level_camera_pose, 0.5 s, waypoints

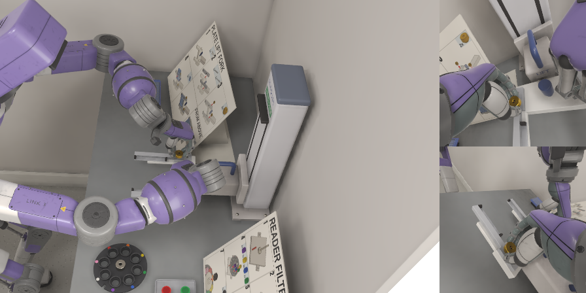R 38 1122 781, -1 100 1, -49 -1 87, 21, tips 15 27 125, 24 63 125, 6 63 125, -10 40 66. L 31 1120 919, 0 100 -1, -92 0 -39, 20, tips 14 -29 124, 24 -63 125, 6 -64 124, -10 -40 65. Base. Camera 2026, 10 76 65, 99 -14 0
R509780445499600501451499587021t500500500i500500500m500500500r500500500 L508780480500600499408500461020t500500500i500500500m500500500r500500500 B500500500

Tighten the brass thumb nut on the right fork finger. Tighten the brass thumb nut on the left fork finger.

R509780445500600500519501598001t503526492i498485495m499490496r500500495 L508780480500600500404500529002t504473490i498513496m499511496r500500495
